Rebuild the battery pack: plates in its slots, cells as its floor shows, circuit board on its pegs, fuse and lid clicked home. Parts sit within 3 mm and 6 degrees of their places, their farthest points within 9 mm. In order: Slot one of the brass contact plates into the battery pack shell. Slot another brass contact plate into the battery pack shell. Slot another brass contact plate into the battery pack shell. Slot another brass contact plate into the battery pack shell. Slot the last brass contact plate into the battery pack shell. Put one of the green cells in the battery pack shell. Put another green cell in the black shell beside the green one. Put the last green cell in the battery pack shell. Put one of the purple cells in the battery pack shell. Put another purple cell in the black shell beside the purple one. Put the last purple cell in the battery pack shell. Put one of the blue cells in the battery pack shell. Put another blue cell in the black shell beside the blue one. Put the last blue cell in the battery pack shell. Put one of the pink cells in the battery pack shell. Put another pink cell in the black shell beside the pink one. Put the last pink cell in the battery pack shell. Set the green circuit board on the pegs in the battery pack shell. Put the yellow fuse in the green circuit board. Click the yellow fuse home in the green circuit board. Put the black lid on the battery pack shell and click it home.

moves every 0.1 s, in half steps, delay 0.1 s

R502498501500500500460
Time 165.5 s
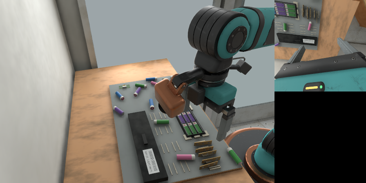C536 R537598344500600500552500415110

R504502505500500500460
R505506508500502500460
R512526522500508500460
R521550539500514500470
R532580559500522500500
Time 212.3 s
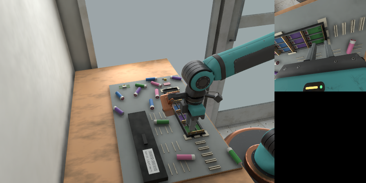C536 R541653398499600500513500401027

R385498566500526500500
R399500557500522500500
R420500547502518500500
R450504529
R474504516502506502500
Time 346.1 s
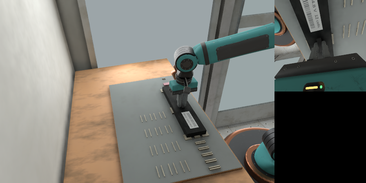C536 R543656431500600500402500480013

R504540499
R504538499
R504528499
R504518499
R504506499
R504496499
R504494499
hold
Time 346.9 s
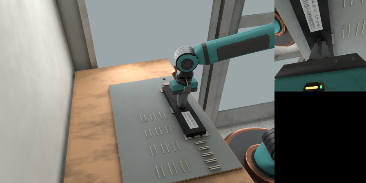C536 R543656431500600500402499480013

hold
R504494499500500500514
hold
hold
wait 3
R502486500
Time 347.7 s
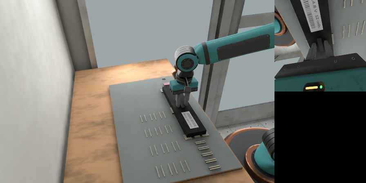C536 R543655431500600500402500480027

R502474500
R502452500
R502436498
R502426498
R502426498
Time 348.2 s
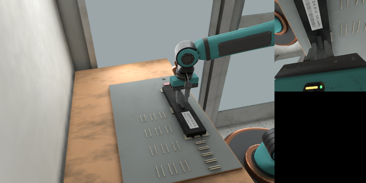C536 R544647431500600500402500480027

R502440500
R502454500
R502474500
hold
hold
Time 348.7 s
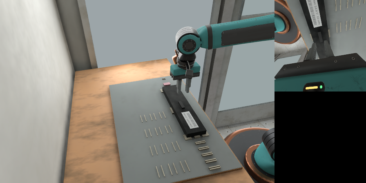C536 R543637431500600500402500480027

hold
hold
hold
hold
hold
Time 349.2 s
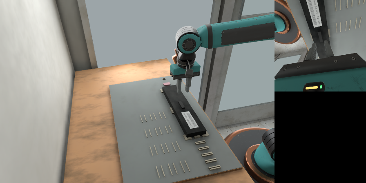C536 R543637431500600500402500480027

hold
hold
hold
hold
hold
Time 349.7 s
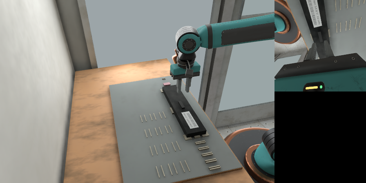C536 R543637431500600500402500480027

done
